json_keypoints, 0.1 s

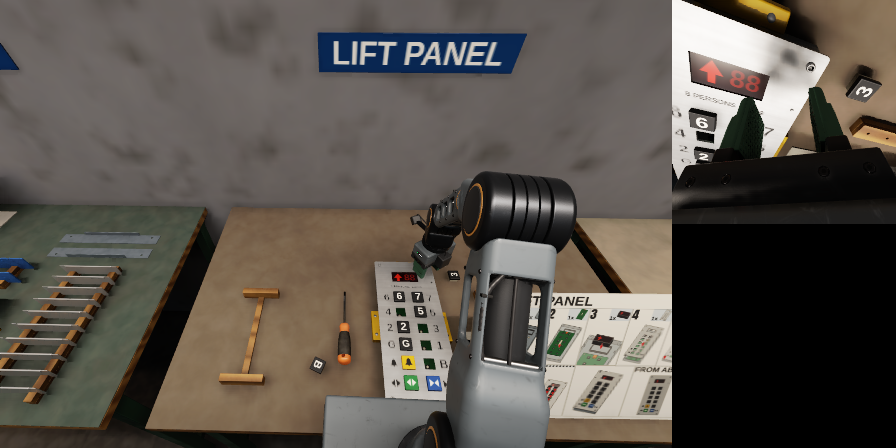R 521 -64 80, 0 0 -100, 52 -86 0, 46. Base. Camera 21 170 758, 70 3 -72, 4 -100 0
{"arm": {"points": [520.7, -64.1, 200.4, 504.0, -36.0, 80.3, 538.0, -92.2, 80.4]}, "base": [0.0, 0.0, 0.000]}

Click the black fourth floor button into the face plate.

{"arm": {"points": [576.7, -86.9, 197.3, 550.2, -68.9, 77.1, 604.1, -106.5, 77.5]}, "base": [0.2, 0.0, -0.001]}
